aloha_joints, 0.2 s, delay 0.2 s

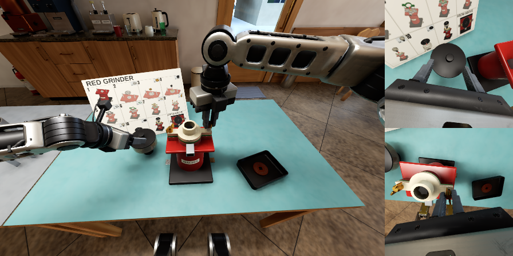R joints 98 25 -89 101 98 -93 55, 412 -53 230, 0 0 -100, 36 -93 0, 15. L joints 83 74 -102 133 44 -49 52, 426 216 142, 59 -25 -77, -39 -92 0, 70. Torso joints 371. Base. Head 0 46. Camera 121 0 506, 70 0 -72, 0 -100 0
[1.444, 1.292, -1.774, 2.320, 0.774, -0.853, 0.910, 0.64, 1.707, 0.430, -1.558, 1.766, 1.704, -1.618, 0.967, 0.14, 0.371, 0.000, 0.000, 0.000, -0.001, 0.798]

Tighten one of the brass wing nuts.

[1.443, 1.291, -1.774, 2.319, 0.775, -0.853, 0.909, 1.00, 1.683, 0.439, -1.572, 1.778, 1.680, -1.591, 1.124, 0.00, 0.371, 0.000, 0.000, 0.000, -0.001, 0.798]
